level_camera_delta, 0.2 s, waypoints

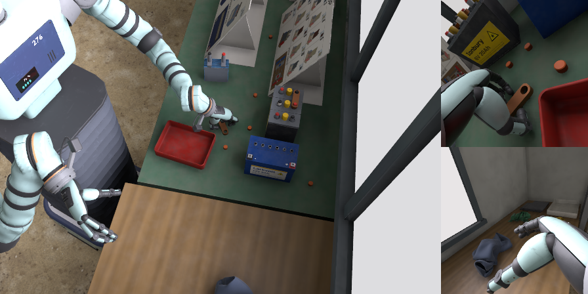R -208 805 287, 79 61 1, 3 -2 -100, 81, tips 13 -10 103, 18 89 104, 3 90 105. L 28 1155 723, 0 100 0, -98 0 -21, 19, tips 16 -19 91, 14 -63 91, 6 -37 56. Base. Camera 1153, 2 87 49, 100 -2 0

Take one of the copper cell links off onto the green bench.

R500500500500500500500 L500501500500500500507t498504501i499495500m500500505 B500500500
